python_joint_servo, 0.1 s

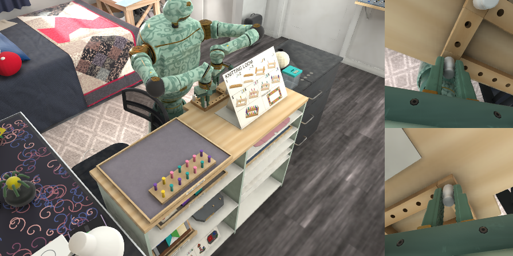R joints 104 27 -96 117 121 -102 -43, 419 -71 41, 0 1 -100, -27 -96 -1, 16. L joints 108 34 -100 138 118 -99 -33, 329 108 42, 0 0 -100, 21 -98 0, 16. Torso joints 236. Base. Camera 1347 -1003 1050, -55 50 -67, 68 73 -2
right.servo_j([1.821, 0.478, -1.670, 2.045, 2.107, -1.778, -0.748])
right.gripper.move(0.016)
left.servo_j([1.888, 0.591, -1.742, 2.417, 2.067, -1.721, -0.583])
left.gripper.move(0.016)
torso.move(0.236)
base.move(0.000, 0.000, 0.000)

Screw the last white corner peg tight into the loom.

right.servo_j([1.893, 0.469, -1.743, 2.046, 2.105, -1.691, -0.315])
right.gripper.move(0.008)
left.servo_j([1.813, 0.598, -1.669, 2.417, 2.089, -1.813, -1.014])
left.gripper.move(0.008)
